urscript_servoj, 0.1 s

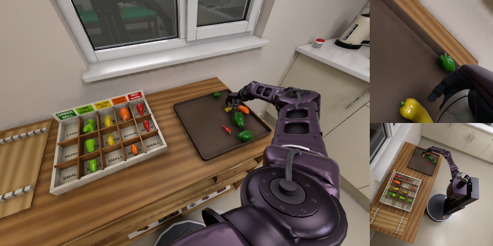R joints 66 73 -97 47 130 -30 -37, 466 -597 35, 0 0 -100, 98 -17 0, 23, tips 12 15 104, 13 64 105, 5 36 62, -9 34 55, -18 33 50. Torso joints 684. Base. Head -34 49. Camera 115 -48 582, 54 -37 -75, -56 -83 0
servoj([1.1534, 1.2799, -1.7010, 0.8280, 2.2732, -0.5185, -0.6375])
rq_move(183)
set_thumb([0.012, 0.015, 0.104])
set_index([0.013, 0.064, 0.105])
set_middle([0.005, 0.036, 0.062])
set_ring([-0.009, 0.034, 0.055])
set_little([-0.018, 0.033, 0.050])
set_torso([0.684])
set_base([0.000, 0.000, 0.0000])
set_head([-0.6003, 0.8512])

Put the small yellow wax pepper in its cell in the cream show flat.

servoj([1.0898, 1.2447, -1.6630, 0.7732, 2.3336, -0.5096, -0.7018])
rq_move(182)
set_thumb([0.012, 0.014, 0.104])
set_index([0.013, 0.065, 0.105])
set_middle([0.005, 0.037, 0.061])
set_ring([-0.009, 0.033, 0.055])
set_base([0.000, 0.000, -0.0004])
